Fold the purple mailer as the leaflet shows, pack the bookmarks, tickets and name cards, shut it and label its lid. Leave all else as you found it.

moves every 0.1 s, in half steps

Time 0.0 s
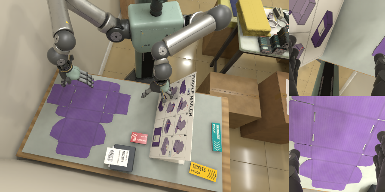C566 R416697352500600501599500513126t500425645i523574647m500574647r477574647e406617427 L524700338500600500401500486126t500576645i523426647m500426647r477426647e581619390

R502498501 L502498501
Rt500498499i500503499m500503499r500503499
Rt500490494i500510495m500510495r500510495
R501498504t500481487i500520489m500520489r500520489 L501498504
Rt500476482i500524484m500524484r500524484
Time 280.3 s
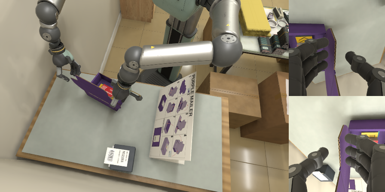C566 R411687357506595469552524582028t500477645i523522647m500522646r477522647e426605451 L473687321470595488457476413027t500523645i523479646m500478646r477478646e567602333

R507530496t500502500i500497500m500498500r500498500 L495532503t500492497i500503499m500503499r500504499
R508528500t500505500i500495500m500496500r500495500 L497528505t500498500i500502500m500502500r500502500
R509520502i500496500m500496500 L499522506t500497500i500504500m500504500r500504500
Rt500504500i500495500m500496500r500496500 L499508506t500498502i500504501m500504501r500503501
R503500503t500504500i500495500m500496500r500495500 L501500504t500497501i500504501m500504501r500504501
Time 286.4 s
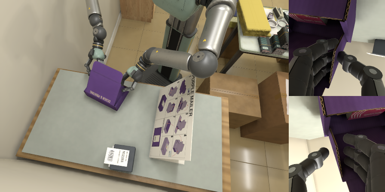C566 R433709374483550415595486473025t500477644i523520647m500520646r477520647e422649507 L476709350437550440574514434000t500508643i523494647m500493647r477492646e559622334

R509490512t500498501i500503500m500504500r500504500
R523474534501496504500i500503500m500504500
R513464554499494506500i500503500
R476464568499496506500t500498500
R465466560500488516500 L502500501m500514493r500514493
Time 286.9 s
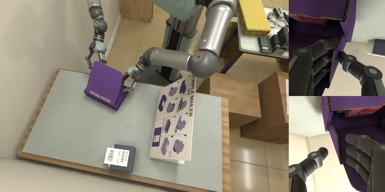C566 R433702385484550415596490476031t500475645i523524647m500524646r477524647e422643518 L477709350437550440574514434000t500508643i523494647m500493647r477492646e559622334

R493464539500466543500
R532462521501450564500
R557458515501446572500
R567458512499446572500
R568460508500448568500
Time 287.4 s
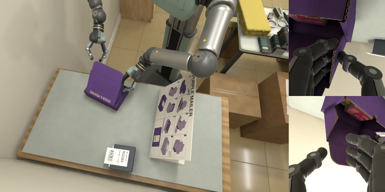C566 R441692392496545411589542517032t500474645i523524647m500524646r477524647e423636527 L477709350437550440574514434000t500508643i523494647m500493647r477492646e559623334

R569460495499452564500e491486490
R569460479500454560500e485490465
R571460462500456558500
R574462449500458558500
R563468454501466545500
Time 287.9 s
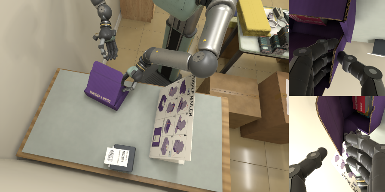C566 R459681384509546412538580546032t500474645i523524647m500524646r477524647e419635516 L476709350437550440574514434000t500508643i523494647m500493647r477492646e559623334

R533482475500482525500
Lt500484493i500513493m500515493
hold
hold
hold
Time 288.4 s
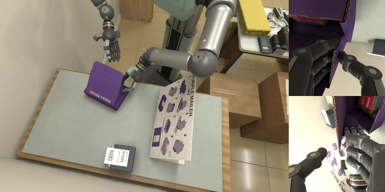C566 R463679381511548413525584549032t500474645i523524647m500524646r477524647e418635511 L477709350437550440574514434000t500508644i523494647m500493647r477492646e559623334

hold
R504500499
R504500499
hold
hold
R491520480500498500500t500501500i500498500m500499500r500498500
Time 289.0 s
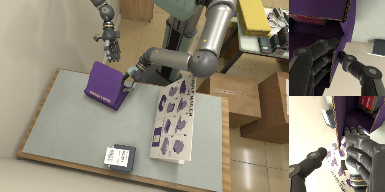C566 R463680381511547413525584549032t500474645i523524647m500524646r477524647e418635511 L477709350437550440574514434000t500508644i523494647m500493647r477492646e559623334

R480538462500496500500t500505500i500495500m500495500r500496500
R480540460i500494500r500494500
R486530468t500505500i500494500m500495500r500494500
R494516485t500505500i500494500m500495500r500494500
Rt500505500i500494500m500495500r500494500
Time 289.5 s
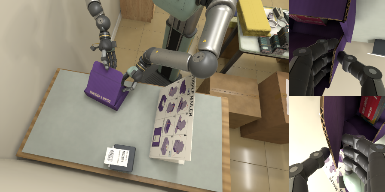C566 R458688373513548413525583549020t500480645i523516647m500518647r477516647e418640505 L477709350437550440574514434000t500508644i523494647m500493647r477492646e559623334

Rt500505500i500494500m500495500r500494500
Rt500505500i500494500m500495500r500494500
Rt500505500i500494500m500495500r500494500
Rt500505500i500494500m500495500r500494500
Rt500501500i500494500m500495500r500494500
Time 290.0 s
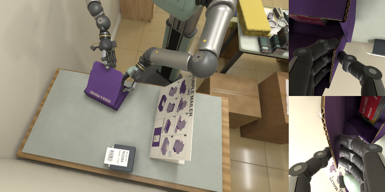C566 R458688373512548413525584549007t500486645i523508647m500511647r477508647e418640505 L477709350437550440574514434000t500508644i523494647m500493647r477492646e559623334

Rt500499500m500495500
Ri500498500m500495500
Rt500505498i500497498m500499499r500497498
Rt500514494i500493496m500495497r500494496
Rt500521490i500488494m500492495r500490495
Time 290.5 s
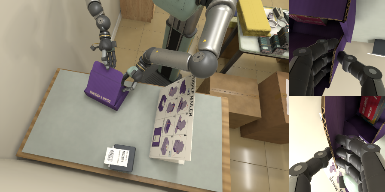C566 R459688373512548413525583549000t500488644i523506647m500505645r477503645e418640505 L477709350437550440574514434000t500508644i523494647m500493647r477492646e559623334

Rt500522489i500486494m500491496r500490496
Ri500486493r500490495
hold
Lt500491497i500508497m500509496r500508497
Rr500490495 Lt500499500i500501500m500501500r500501500
Lt500501500i500499500m500499500r500499500
hold
Lt500501500i500500499m500500499r500500499
Lt500501500i500499499m500499499r500499499
Lt500505499i500496499m500496499r500496499
Lt500511500i500489499m500490499r500491499
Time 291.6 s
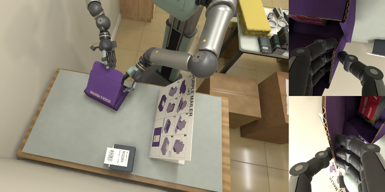C566 R459688373513548413525583549000t500489644i523506647m500504645r477502645e418640505 L477709350437550440574514434002t500510644i523491647m500491647r477490646e559623334

Lt500516500i500488500m500488500r500489500
Lt500510501m500491500
Lt500505501r500496501
hold
L506492517498500499500
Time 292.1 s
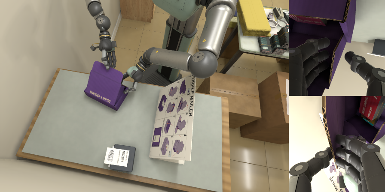C566 R458688373513548413525583549000t500489644i523506647m500504645r477502645e418640505 L477709350437550440574514434026t500523645i523479646m500479646r477479646e559623334

L511480547496498499500
L532470554494494499500
L565466529494494499500
L579466495503502497500t500503500i500497500m500497500r500497500
L560464460523512494500t500506500i500493500m500494500r500493500
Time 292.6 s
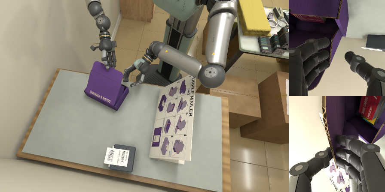C566 R459688373513548413525583549000t500489644i523505646m500504645r477502645e418640505 L488702357439550439575511435027t500523645i523479646m500478646r477479647e576639333

L542464438541518490500t500510500i500490500m500490500r500490500e638400476
L531466433547522489500t500511500i500489500m500489500r500489500e652422498
L522474439549524488500t500512500i500488500m500488500r500488500
L512478441550524488500t500513500i500488500m500488500r500488500
L481484447549522488500t500513500i500488500m500488500r500488500
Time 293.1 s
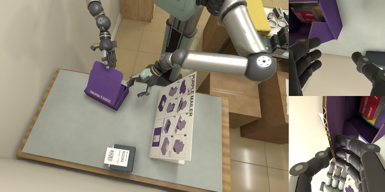C566 R459688373512548413525583549000t500489644i523506646m500504645r477502645e418640505 L496696341438576478565532431056t500537645i523463647m500463646r477463647e609619331

L436492456545520489500t500513500i500488500m500488500r500488500
L397500466538518488500t500513500i500488500m500488500r500488500
L377504470534516489500e359494487
L376504475531514492500e351496498
L389504478527512493500
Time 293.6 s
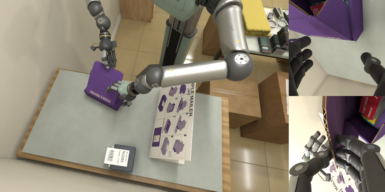C566 R459688373513548413525583549000t500489644i523505646m500504645r477502645e418640505 L473696332445583513558549435085t500552645i523449647m500449647r477449647e581617329

L405506484523510494500
L410512493521508495500
L407524517516506496500
L413534540508502498500
L438542548504500499500
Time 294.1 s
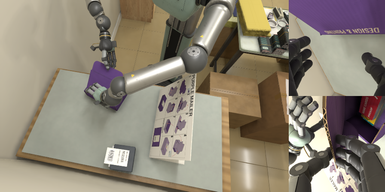C566 R459688373513548413525583549000t500489644i523505646m500504645r477502645e418639505 L443701334452581534556558441087t500553645i523448647m500448646r477448647e547621340

Rt500519490i500487495m500492496r500489495 L465546542502500500500
R504498499 L487548530
L495544522500500502500
L502526510
L503506503
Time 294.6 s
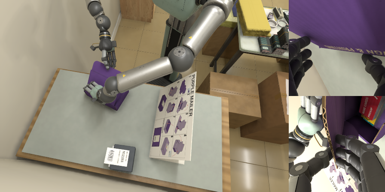C566 R458688373512548413525583549000t500489644i523505647m500504645r477502645e418639505 L438713342452580536556559442087t500553645i523448647m500448646r477448647e541629344

hold
hold
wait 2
L506496501
L506496499
hold
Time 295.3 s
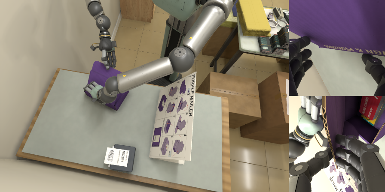C566 R458688373512548413525583549000t500489644i523505647m500504645r477502645e418639505 L438713342452580535556559442087t500553645i523448647m500448646r477448647e541629344

hold
R508510506483500508500 L504498507
R509520512467500516500 L505500511500502500500
R510530514454500522500
R504532509443502528500e535580508
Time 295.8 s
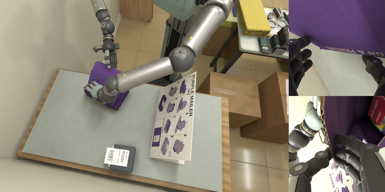C566 R460692374509525404514596526000t500488644i523505647m500504645r477501645e421648510 L438713343452580536555559441088t500554645i523448647m500448646r477448647e541629344

R500538508436502532500
R496542501432502535500
R495544497431504536500
R494540491431504536500 Lt500498500
R496528493451502527500
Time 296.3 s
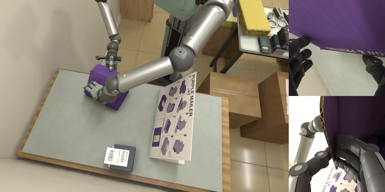C566 R460700374508472404486595471000t500487644i523505647m500503644r477501645e436674501 L438712343452580536555559441089t500554645i523447647m500448646r477448647e541629344

hold
R500502500495502503500 Li500501500
Li500502500
Rt500520490i500488494m500494497r500492496
R497504497500498500500t500516493i500490495m500496498r500495497
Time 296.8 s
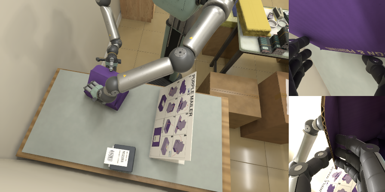C566 R460701374509464407481591463000t500487644i523505647m500503644r477501645e440678498 L438713343452580536555559441088t500554645i523447646m500448646r477448647e541629344

R494512493500496500500t500512495i500492496m500498499r500497498
R492516492t500510496i500494497m500499499
R492516492t500508497i500495498m500500499r500496498 Li500502500
R491514490500500500500t500506498i500497499m500501500
R493512489t500506498i500499499r500495498 Li500503501
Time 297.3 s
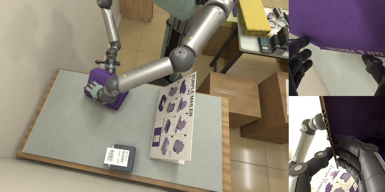C566 R458705372512463408482591462000t500487645i523502646m500505644r477504646e442680495 L438713343452580536555559442088t500554645i523447646m500448646r477448647e541629344

R493508489507502496500t500503499i500501500r500497499
R494508491518506489500t500501499r500499499
R497506495532510480500t500500499i500502501r500499499
R500506498549512473500i500502501m500501500r500499499
R503502503557514472500t500501500i500502501r500499499
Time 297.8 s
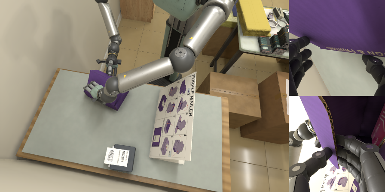C566 R458708371500489401495599489005t500483645i523504646m500506645r477507647e437675500 L438712343452580536555560442088t500554645i523447647m500448646r477448647e541629344

R506500509559518471500t500500499i500503500m500502500r500500499 Li500504500
R509496510563520472500t500497500i500507500m500506500r500505499
R508494508564520476500t500494499i500514500m500511500r500513500
R504494507546514485500t500490499i500516500m500516500r500515500
Rt500488499i500516500m500513501r500514501
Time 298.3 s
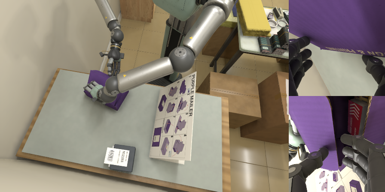C566 R459708373488536408517592534027t500475645i523518646m500520646r477518646e429664505 L438712343452580536555559442088t500554645i523448646m500448646r477448647e541629344

R498500500506502499500t500489499i500510500
Rt500491500
Lt500498499
hold
Lt500498500
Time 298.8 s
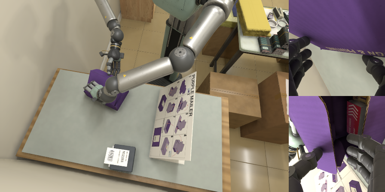C566 R459708374488537408517592535041t500466644i523525646m500525646r477525647e428663505 L438712343452580536555560442088t500554644i523448646m500448646r477448647e541629344

Rt500500501
Rt500501501
Rt500502501
Rt500503501
Rt500503501
Rt500504501 Lt500497501
hold
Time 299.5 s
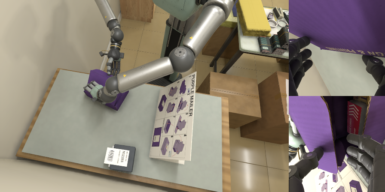C566 R459708374488537408517592535040t500468645i523525646m500525646r477525647e428663505 L438712343452580536555559442088t500554645i523448646m500448646r477448647e541629344

Rt500504500
Rt500504500 Li500504501
Rt500504500
R502506500506502499500t500504500
R504514501517506496500t500504499 L506508507502496500500t500498500
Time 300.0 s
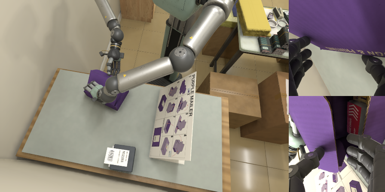C566 R459708374487537408517592535038t500469646i523525646m500525646r477525647e428663505 L438712343452580536555559441088t500553645i523448647m500448646r477448647e541629344

R505520503527510493500 L506512509
R505520503529508493500t500505499 L506514509i500499500
R504518501527506493500 L504518509502498500500i500497499
R502518500525506494500 L504520509
R500518500523506494500 L504518509t500501500
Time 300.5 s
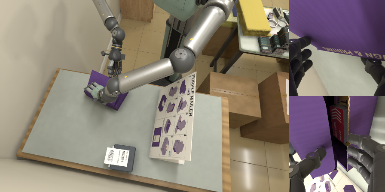C566 R460712375484558420526581553034t500473644i523525646m500525646r477525647e426661499 L438715343451580534556559442085t500551645i523448647m500448646r477448647e542630344

R501522504520506497500 L504520509
R503520503516504498500t500499500 L505520511t500502500
R503518505514502497500t500498501 L505518511
R501518506509502496500t500497501 L506516509t500503500i500503501
R501518506507502496500t500496501 L506518509i500504501
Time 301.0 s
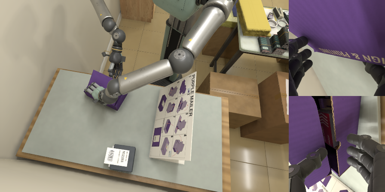C566 R461718376483568429530572562033t500474644i523525646m500525646r477525647e427661494 L438718343451580535556560443086t500552645i523445646m500448646r477448647e541632345

R501514506506500499500t500496501 L505516511i500505501
R503508503t500495501 Lt500503500i500507501
Lt500503500
R500500500t500495501 Li500508501
L506510509t500503500i500508501
L506514509i500509501
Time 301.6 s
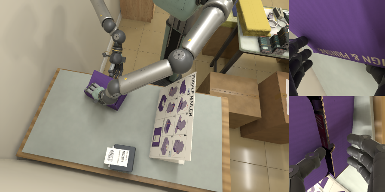C566 R461720377484570430530571564036t500471645i523525646m500525646r477525647e427662494 L438718343451579535556560443088t500554645i523445646m500448646r477448647e541633345

R500496500 L508520506
Rt500495500 L508526506499498496500i500510501
L508528506
R500498500 L506526507i500514502
R500496502t500495501 L506526507i500515502
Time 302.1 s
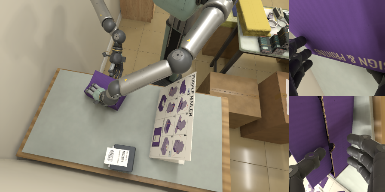C566 R461720377484570431530570564036t500471644i523525646m500525646r477525647e427662494 L438721343450579535556560443089t500555645i523442646m500448646r477448647e540634346

R504494507 L506524507t500501500i500511502
R508488517 L506522509t500496500i500507501m500502500r500501499
R510482514501500498500t500489501i500504500m500505500r500505500e493488496 L506520509t500492501m500504501r500503500
R505476495511500493500t500491501i500505500e489480455 Lt500494500i500507501m500503500r500502500
R499472480521502493500t500496500e492476418 L504514507
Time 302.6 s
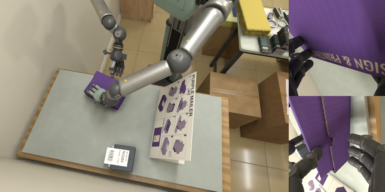C566 R463717380485571432531569565042t500467645i523527646m500527646r477527647e425659492 L438723343451580535556560443084t500552645i523439645m500450647r477450647e540636346

R488484468517502496500e502488425 Lt500497500m500502500
R481508457508502498500e509504454
R479530466t500488502e511514479 L503510514t500499500i500509502m500501500r500499500
R484538477t500483504e510514491 L504504517t500503500i500505501m500497500r500496500
R490536484t500476506e509512496 L504498517t500508500i500501501m500493500r500493500
